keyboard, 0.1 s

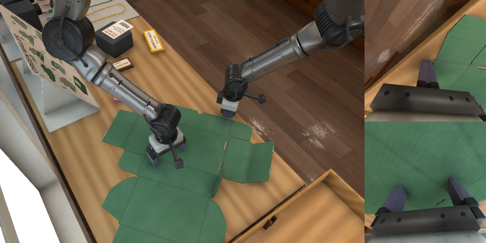R -34 843 500, 0 100 0, -84 0 -55, 94. L 184 845 668, 0 100 0, -29 -1 -96, 0. Base. Camera 858, 2 80 60, 100 -2 0

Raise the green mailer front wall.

L> a2 s3
